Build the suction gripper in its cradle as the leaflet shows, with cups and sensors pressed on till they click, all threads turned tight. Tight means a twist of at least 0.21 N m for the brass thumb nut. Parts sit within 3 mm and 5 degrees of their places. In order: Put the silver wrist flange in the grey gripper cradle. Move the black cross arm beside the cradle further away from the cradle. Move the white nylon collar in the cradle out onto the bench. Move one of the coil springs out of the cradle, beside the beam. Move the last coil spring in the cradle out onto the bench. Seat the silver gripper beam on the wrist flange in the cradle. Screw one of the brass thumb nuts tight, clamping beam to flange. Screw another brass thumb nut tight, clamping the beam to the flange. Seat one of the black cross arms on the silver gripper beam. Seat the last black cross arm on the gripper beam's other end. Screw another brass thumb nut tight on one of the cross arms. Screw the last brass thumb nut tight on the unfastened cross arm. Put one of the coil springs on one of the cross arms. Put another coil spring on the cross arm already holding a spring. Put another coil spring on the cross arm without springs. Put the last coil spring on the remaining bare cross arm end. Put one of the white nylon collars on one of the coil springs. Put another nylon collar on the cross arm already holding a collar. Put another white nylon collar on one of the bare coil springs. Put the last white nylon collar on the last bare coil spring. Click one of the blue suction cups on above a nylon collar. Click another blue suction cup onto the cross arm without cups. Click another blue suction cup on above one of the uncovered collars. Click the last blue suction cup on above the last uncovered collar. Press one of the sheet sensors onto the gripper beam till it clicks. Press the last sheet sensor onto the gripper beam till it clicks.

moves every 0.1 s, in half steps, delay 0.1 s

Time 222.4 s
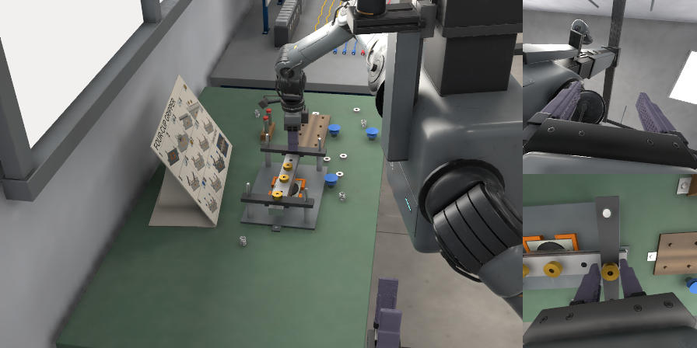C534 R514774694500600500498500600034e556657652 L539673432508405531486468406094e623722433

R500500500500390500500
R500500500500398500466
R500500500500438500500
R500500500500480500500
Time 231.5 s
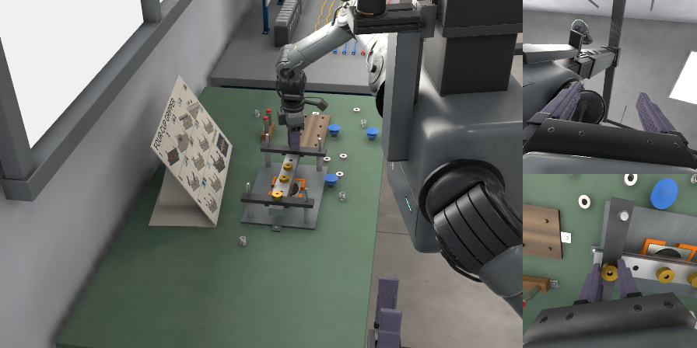C534 R515774694500600500503500400027e555657652 L539673432508405531486468406094e623722433

R497500500501610502500
R497500500501610502500
R497500500500610500500
R497500500500608500500
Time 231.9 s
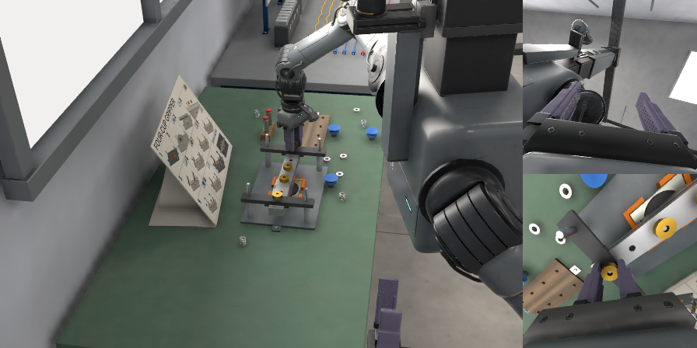C534 R514774694500600500427500432027e555657652 L539673432508405531486468406094e623722433

R498500501500600500510
R498500501500562500507
R498500501500522500500
hold
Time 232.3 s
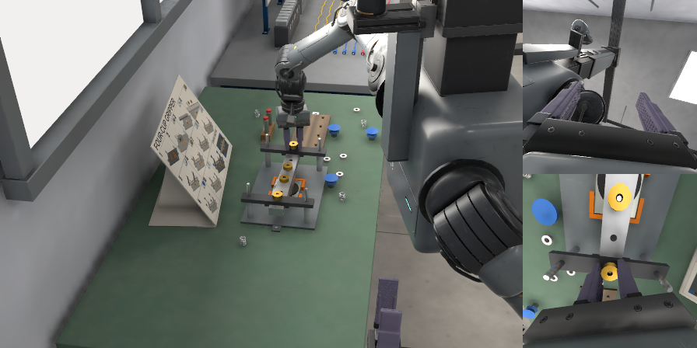C534 R514775694500600500400500493028e555657652 L539673431508405531486468406094e623722433

R500500500500492500500
R502500499500452500500
R501500502500412500500
R501500502500394500500
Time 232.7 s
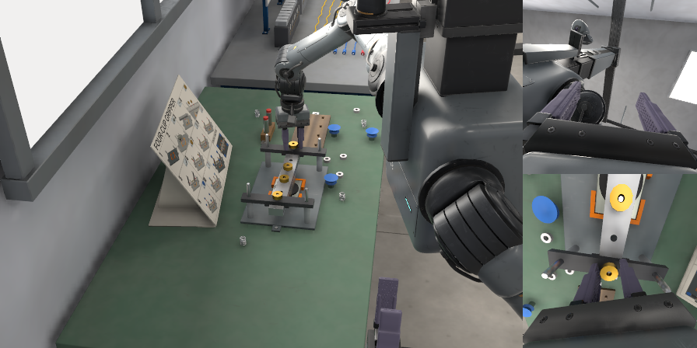C534 R514775694500600500402500479034e555657652 L539673432508405531486468406094e623722433

R500500500500390500500
R500500500500390500500
R500500500500392500500
R500500500500392500500
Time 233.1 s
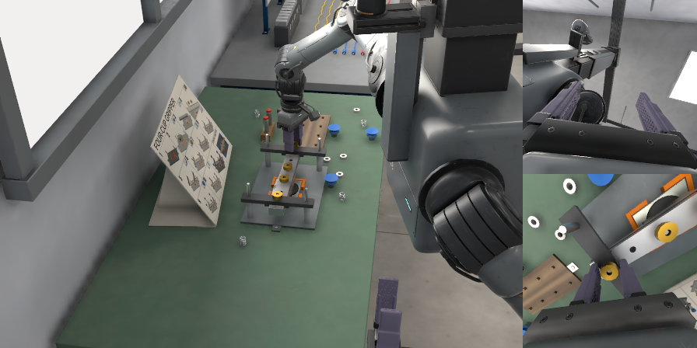C534 R514775694500600500450500414034e555657652 L539673432508405531486468406094e623722433

R500500500500390500500
R500500500500390500500
R500500500500392500500
R500500500500390500500
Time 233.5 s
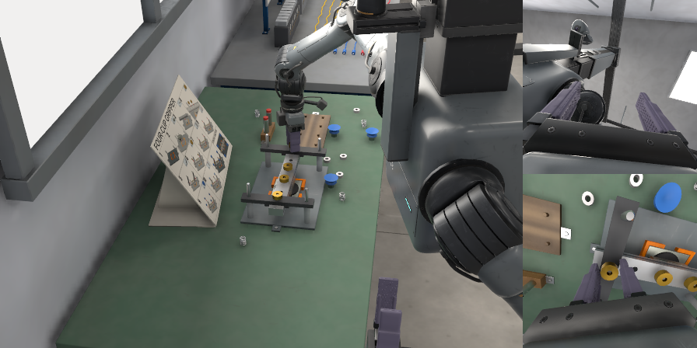C534 R514775694500600500531500405034e555657652 L539673432508405531486468406094e623722433

R500500500500390500500
R500500500498392501500
R500500500498390501500
R500500500501390502500
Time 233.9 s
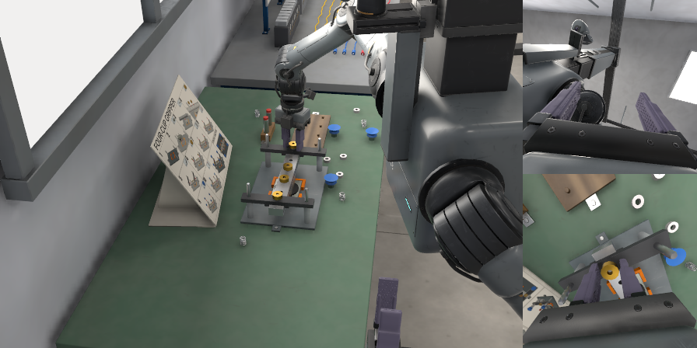C534 R514775694500600500592500460034e555657652 L539673432508405531486468406094e623722433

R500500500501392502500
R500500500500392500500
R500500500500390500500
R500500500500390500500
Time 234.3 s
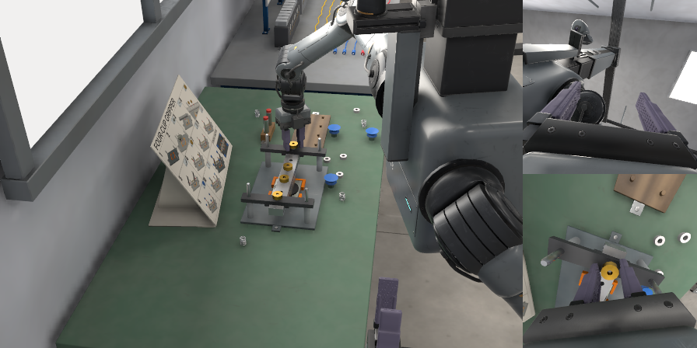C534 R514775694500600500591500542034e555656652 L539673432508405531486468406094e623722433

R500500500500390500500
R500500500500392500500e503506500
R500500500500392500500
R499500498500390500500
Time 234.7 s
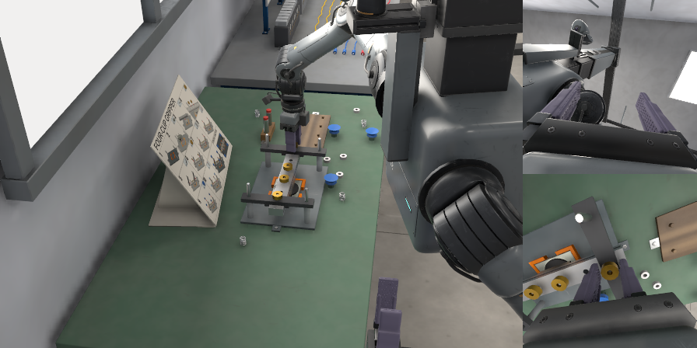C534 R514775694500600500529500596034e555657652 L539673432508405531486468406094e623723433

R503500500500390500500
R498500501500392500500
R500500500500398500466
R500500500500438500500
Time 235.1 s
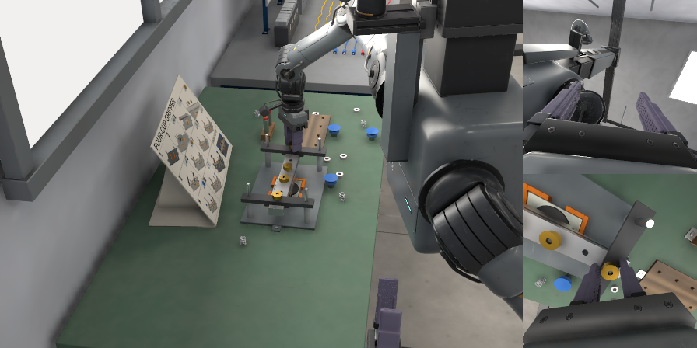C534 R514775694500600500447500585034e555656652 L539673432508405531486468406094e623723434

R500500500500480500500
hold
R500500500
hold
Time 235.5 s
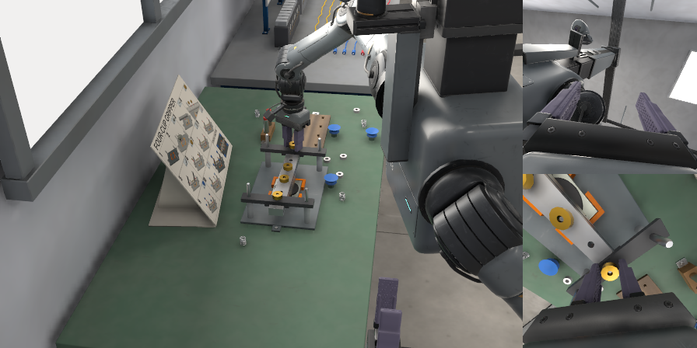C534 R514775694500600500426500567028e555656652 L539673432508405531486468406094e623723434

hold
hold
R500500500500546500500
R500500500500594500500
R500500500500608500500
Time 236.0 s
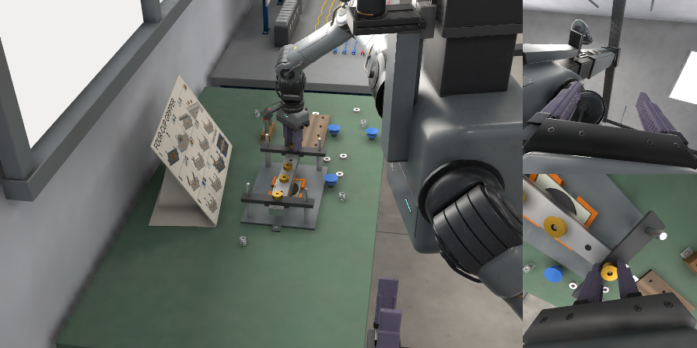C534 R514775694500600500445500583027e555656652 L539673432508405531486468406094e623723434

R500500500500610500500
R502500499500610500500
R502500499500608500500
R502500499500608500500
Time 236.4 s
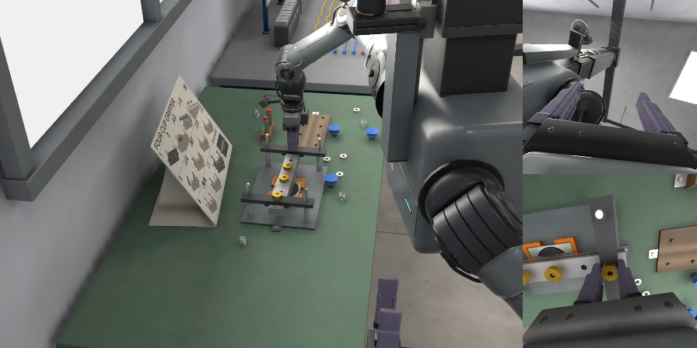C534 R514775694500600500526500597027e555657652 L539673432508405531486468406094e623723434

R500500500500610500500
R499500498500610500500
R499500498500608500500
R500500497500608500500
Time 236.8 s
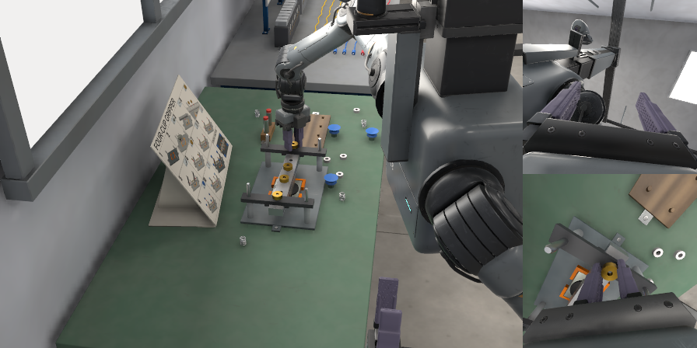C534 R514775695500600500589500545027e555657652 L539673432508405531486468406094e623723434

R500500497500610500500
R499500498500610500500
R499500498500610500500
R499500498500610500500
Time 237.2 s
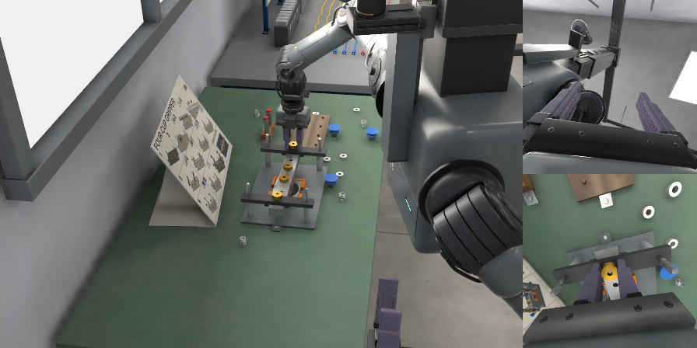C534 R514775695500600500593500463027e555657652 L539673432508405531486468406094e623723434

R499500498500608500500
R497500497500608500500
R497500497500610500500
R497500500500610500500
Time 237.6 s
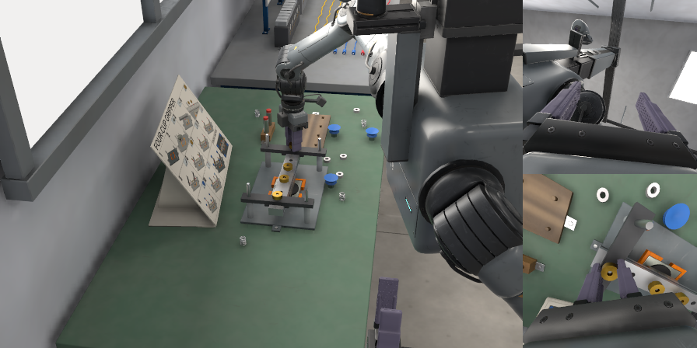C534 R514775694500600500534500406027e555657652 L539673432508405531486468406094e623723434

R497500500500610500500
R497500500500610500500
R497500500500610500500
R497500500500608500500
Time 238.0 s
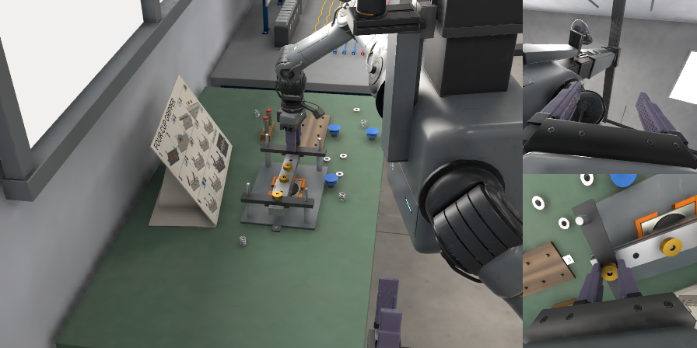C534 R514775694500600500452500412027e555657652 L539673432508405531486468406094e623723434

R497500500500608500500
R498500501500610500500
R498498501500602500510
R498498501500562500507
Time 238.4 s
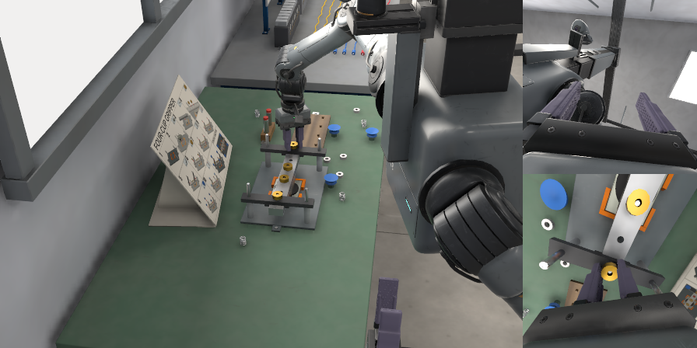C534 R514775694500600500403500477027e555657652 L539673431508405531486468406094e623723434

R500498500500522500500
hold
hold
R500500500
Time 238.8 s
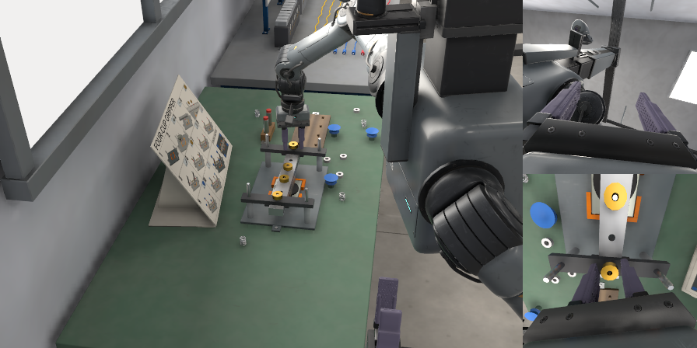C534 R514775694500600500400500495034e555657652 L539673432508405531486468406094e623723434

R500502500500492500500
R500502500500452500500
R500500500500412500500
R500500500500396500500
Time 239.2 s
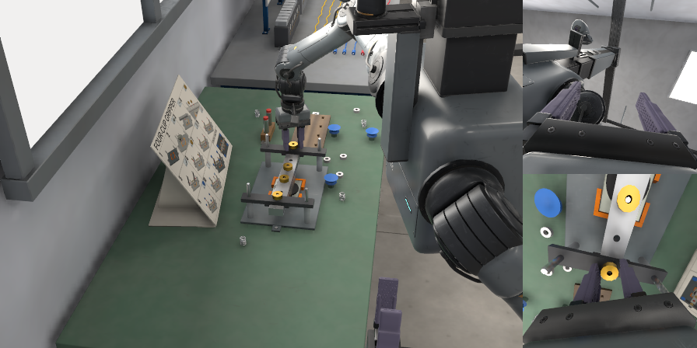C534 R514775694500600500405500470034e555657652 L539673432508405531486468406094e623723434

R500500500500392500500
R500500500500390500500
R500500500500392500500
R500500500500392500500
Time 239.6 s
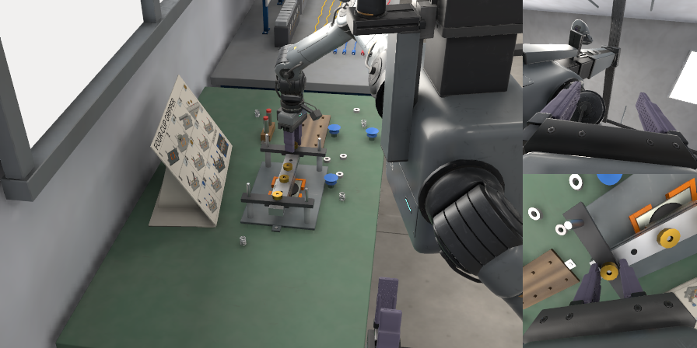C534 R514775694500600500458500409034e555657652 L539673432508405531486468406094e623723434

R500500500500392500500
R501500502500392500500
R500500500500390500500
R500498500501390502500
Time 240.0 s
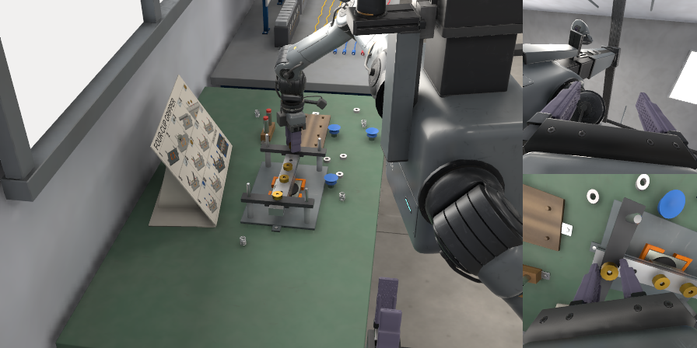C534 R514775694500600500540500408034e555657652 L539673432508405531486468406094e623723434

R500500500500392500500
R500500500500392500500
R500500500500392500500
R500500500500392500500
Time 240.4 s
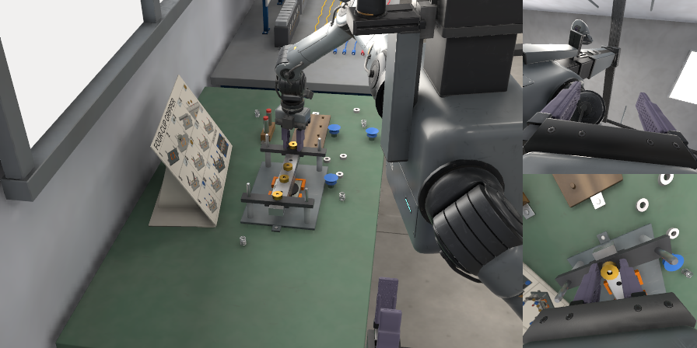C534 R514775694500600500595500469034e555657652 L539673432508405531486468406094e623723434

R500500500500392500500
R500500500500392500500
R500500500500392500500e503506500
R500500500500392500500
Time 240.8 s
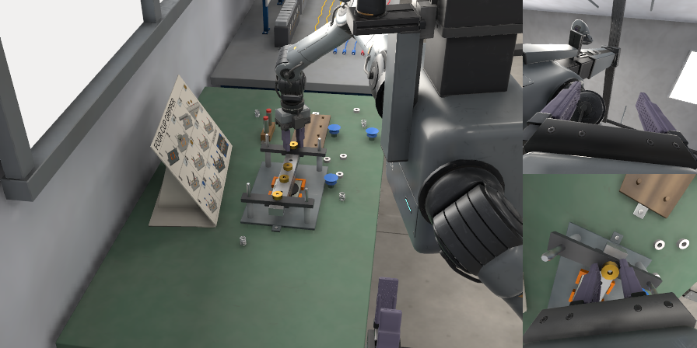C534 R514775694500600500587500549034e555656652 L539673432508405531486468406094e623723434

R497500500498390501500
R503500500500390500500
R500500500500400500466
R500500500500438500500
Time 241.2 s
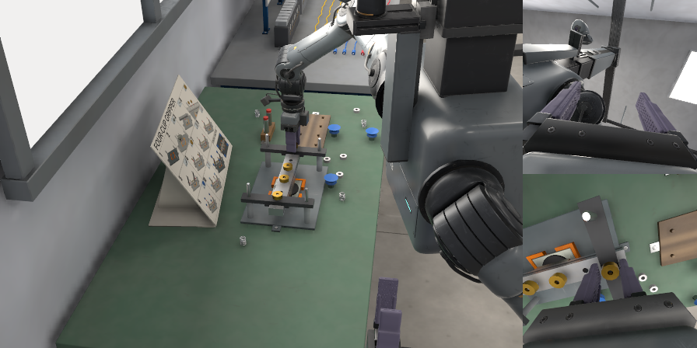C534 R514775694500600500522500598034e555657652 L539673432508405531486468406094e623723434

hold
hold
R500500500500500500500
hold
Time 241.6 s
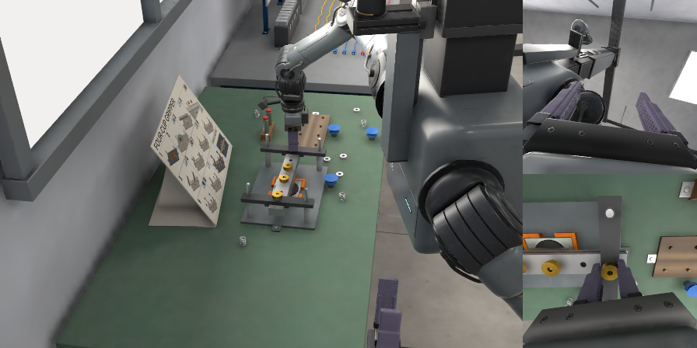C534 R514775694500600500504500600027e555657652 L539673432508405531486468406094e623723434

R500500500500508500500
R500500500500548500500
R502500499500588500500
R502500499500606500500
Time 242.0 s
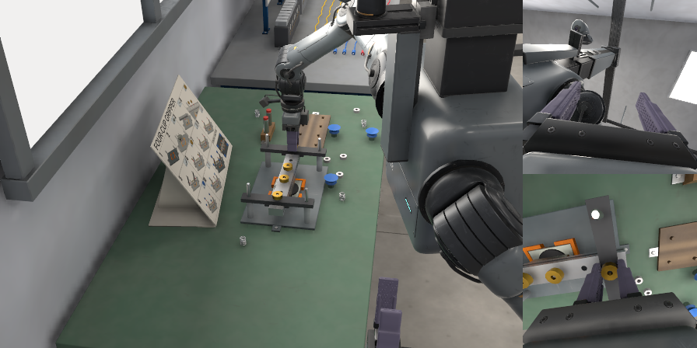C534 R514775694500600500529500596027e555657652 L539673432508405531486468406094e623723434

R500500500500610500500
R499500498500608500500
R499500498500608500500
R500500497500610500500
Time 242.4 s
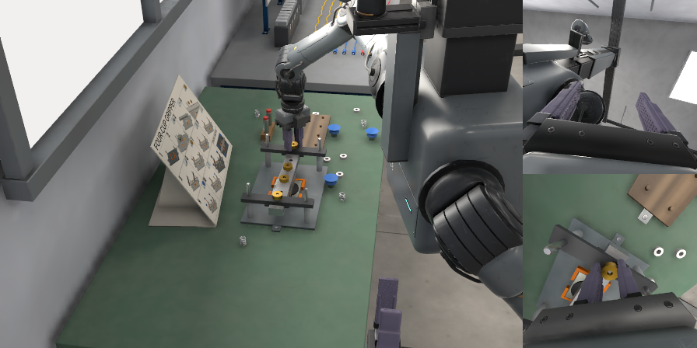C534 R514775694500600500591500543027e555657652 L539673432508405531486468406094e623723434

R499500498500610500500
R499500498500610500500
R499500498500610500500
R499500498500610500500
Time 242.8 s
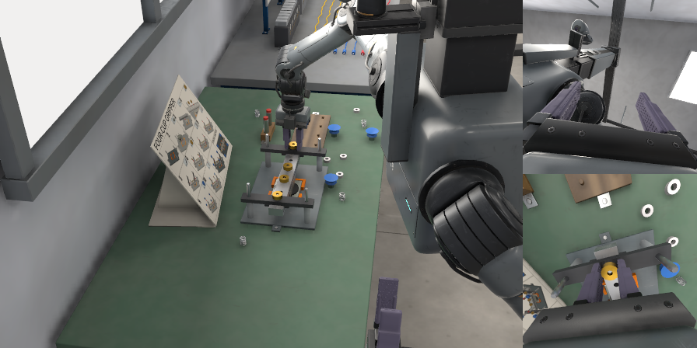C534 R514775694500600500592500460027e555657652 L539673432508405531486468406094e623723434

R499500498500608500500
R499500498500608500500
R499500498500610500500
R499500498500610500500
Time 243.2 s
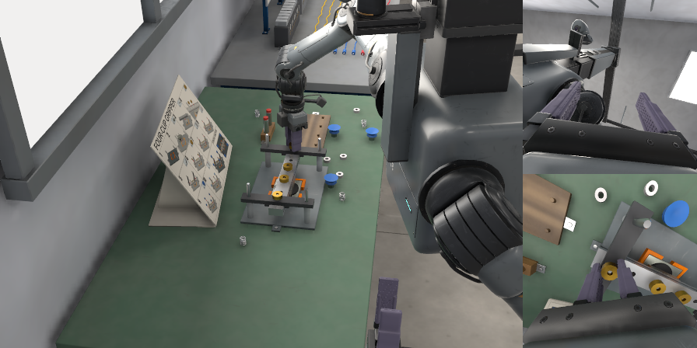C534 R514775694500600500531500405027e555657652 L539673432508405531486468406094e623723434

R499500498500606500500
R497500500500586500500
R497500500500562500500
R500500500500534500500
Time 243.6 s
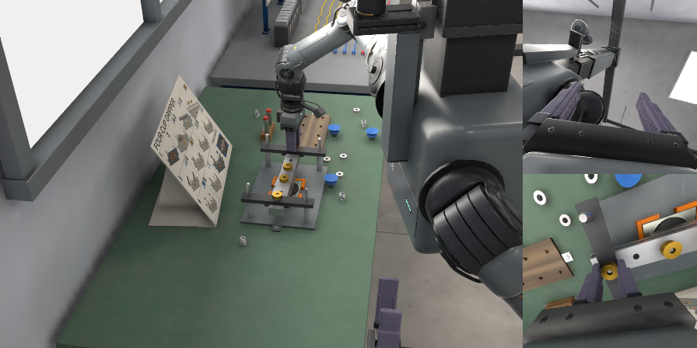C534 R514775694500600500461500408027e555657652 L539673432508405531486468406094e623723434

hold
hold
R502500499500512500500
R502500499500524500500
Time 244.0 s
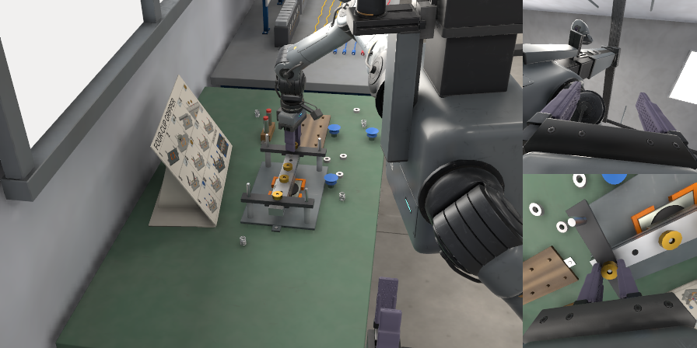C534 R514775694500600500451500413027e555657652 L539673432508405531486468406094e623723434

R500500497500526500500
R499500498500524500500
R499500498498514501500
hold
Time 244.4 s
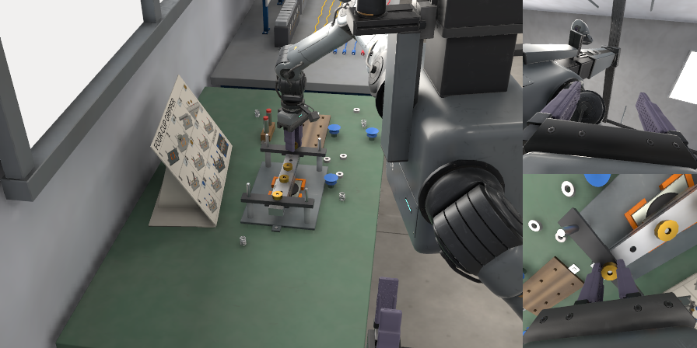C534 R514775694500600500437500423025e555657652 L539673432508405531486468406094e623723434

R497500500500502500500
hold
hold
R498500501500514500500
R498500501500524500500
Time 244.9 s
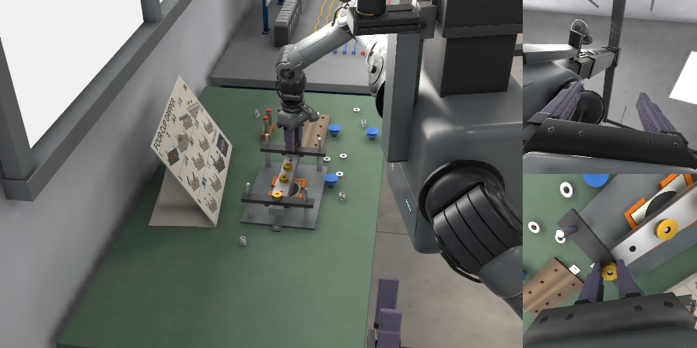C534 R514775694500600500435500424025e555657652 L539673432508405531486468406094e623723434

R498500501500528500500
R497500500500528500500
R498500501500518500500
hold
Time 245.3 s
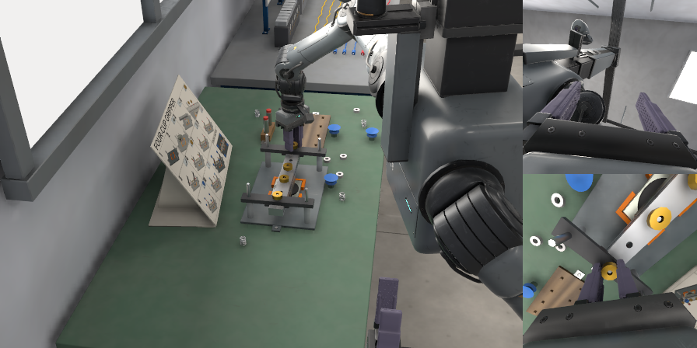C534 R514775694500600500422500437025e555657652 L539673432508405531486468406094e623723434

hold
R500500500500504500510
R499500498500504500509
hold
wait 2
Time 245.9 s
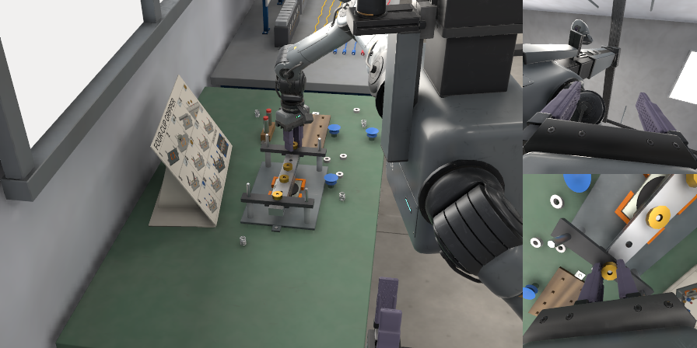C534 R514775694500600500422500438029e555657652 L539673432508405531486468406094e623723434

R501500502
R500486497500498500500
R496464488500492500500
R484456464500476500494
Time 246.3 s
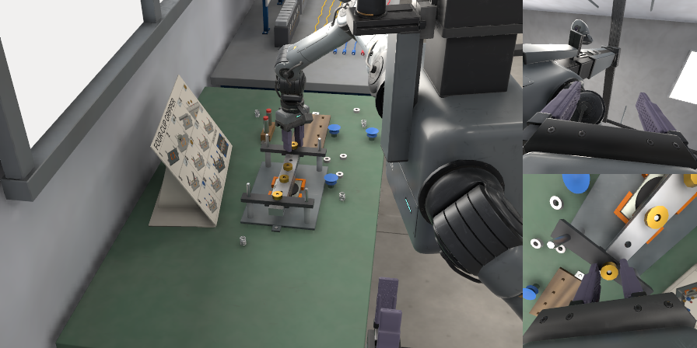C534 R514774694500600500421500438034e556656652 L539673431508405531486468406094e623723434

R468466428500452500500e518468500
R456478402500434500500e516480500
R454482393498428501500
R454484393498428501500
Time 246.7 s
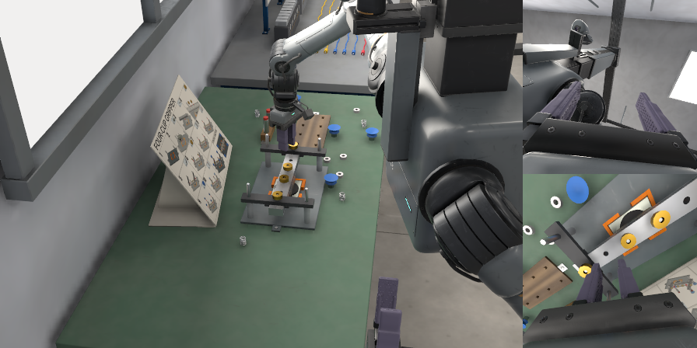C534 R508766679500600500446500416028e559649652 L539673432508405531486468406094e623723434

R454486393500428500500
R453488391499428498500
R452490390499428498500
R453492391500428500500
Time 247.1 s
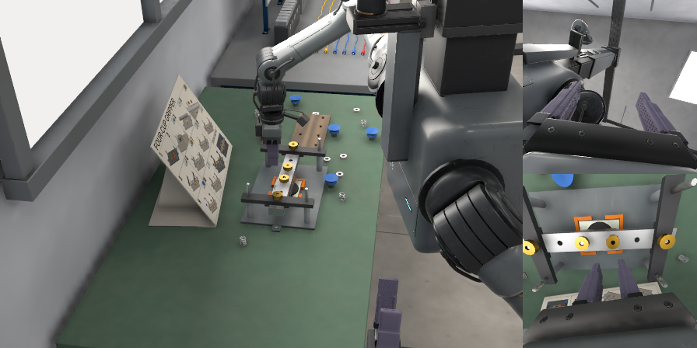C534 R497763655500600500500500400028e558650652 L539673432508405531486468406094e623723434

R453496391500428500500
R453502391500428500500
R453508391500426500500
R457524396499430498500
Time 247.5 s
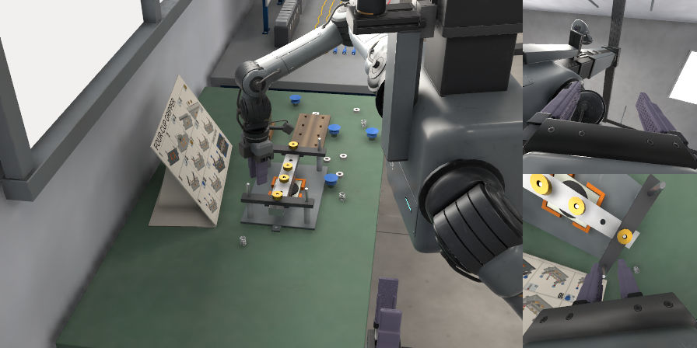C534 R487762631500600500554500416028e550661651 L539673432508405531486468406094e623723434

R459546405499438498500
R468570426500452500500e446566469
R482590455500470500500
R492588481500486500500
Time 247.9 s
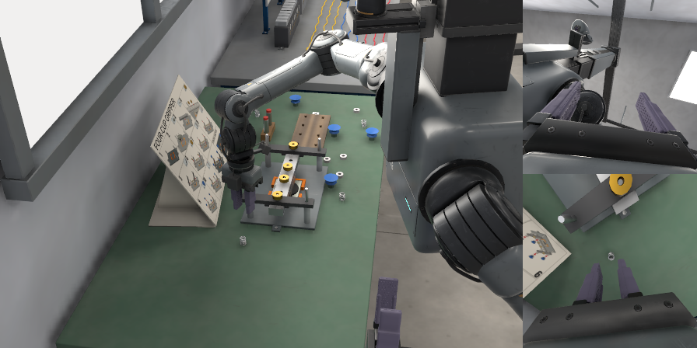C534 R478772610500600500586500450028e537678645 L538673431508405531486468406094e623723434

R501572494
R501544502
R501518502
hold
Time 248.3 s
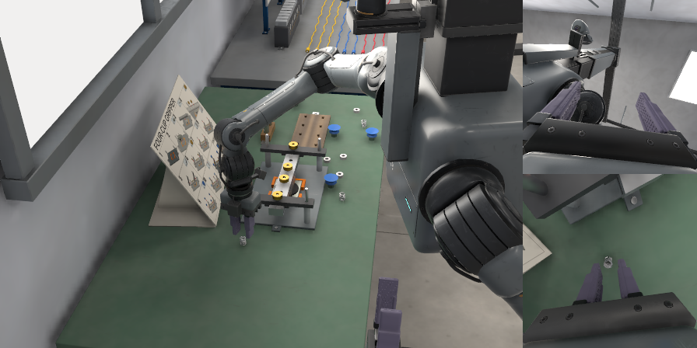C534 R477787607501600500590499455028e533686641 L539673431508405531486468406094e623723434

hold
hold
R497512503
R494526502
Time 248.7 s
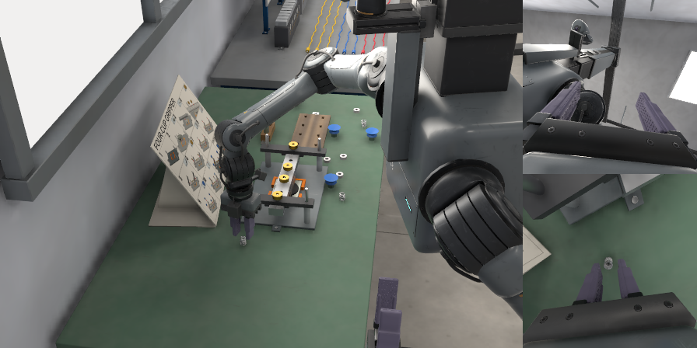C534 R477788608500600500589500455028e533686641 L539673432508405531486468406094e623723433

R497528500
R500522500
R501514502
R500504500501500502500
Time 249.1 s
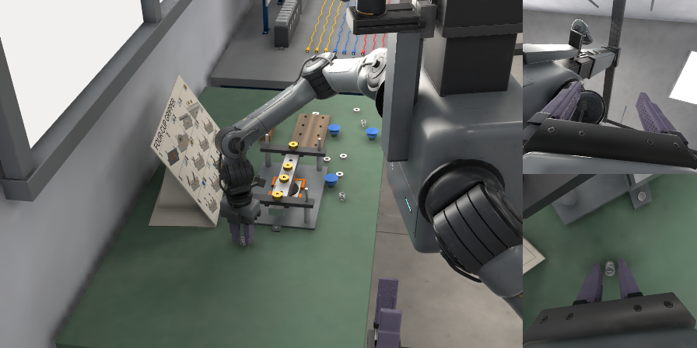C534 R476793608501600500589499455028e533689639 L539673432508405531486468406094e623723433

hold
R500500500500500500472
hold
hold
hold
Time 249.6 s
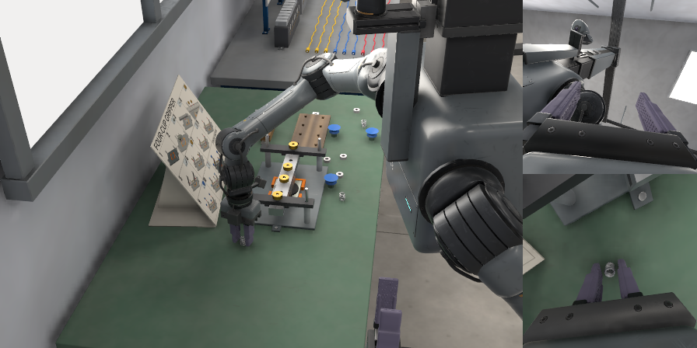C534 R476794608500600500589500455028e533689639 L539673432508405531486468406094e623723433

hold
hold
hold
hold
R501474514500494500500
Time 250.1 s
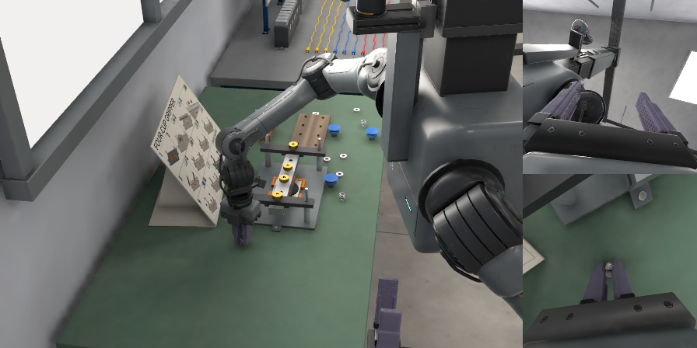C534 R476793608500600500589500455015e533689639 L539673432508405531486468406094e623723433

R506446529500486500500
R508420548500480500500
R510406556500474500500
R512398562499470498500
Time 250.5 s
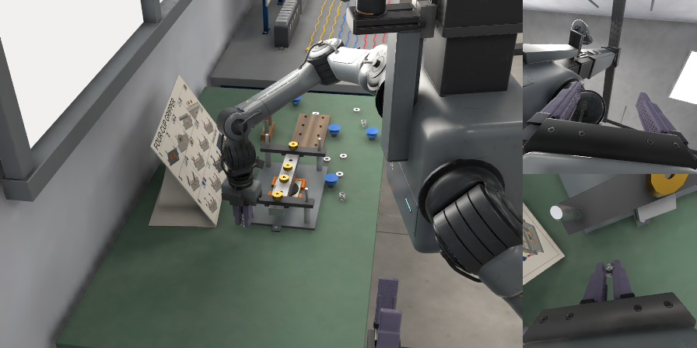C534 R478780615500600500594500466015e536681644 L539673432508405531486468406094e623723433

R513398564499470498500
R512402565500470500500
R512416562500472500500
R508462545499480498500
